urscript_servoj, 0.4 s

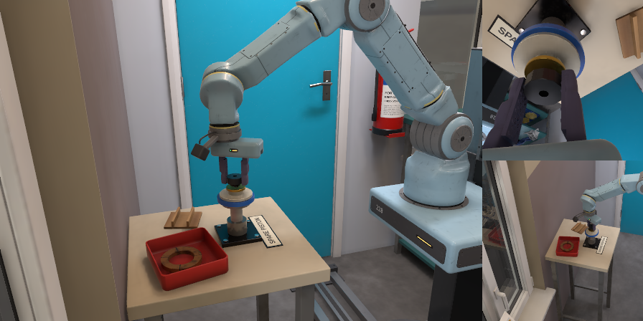R joints -8 36 -7 88 -13 66 102, 620 31 139, 0 0 -100, 86 -52 0, 34. Torso joints 512. Camera 774 805 442, -22 -92 -32, -97 25 -4
servoj([-0.1364, 0.6331, -0.1259, 1.5293, -0.2260, 1.1569, 1.7820])
rq_move(136)
set_torso([0.512])

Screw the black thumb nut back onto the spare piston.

servoj([-0.2925, 0.6245, -0.3830, 1.5941, -0.0433, 1.1293, 2.5169])
rq_move(100)
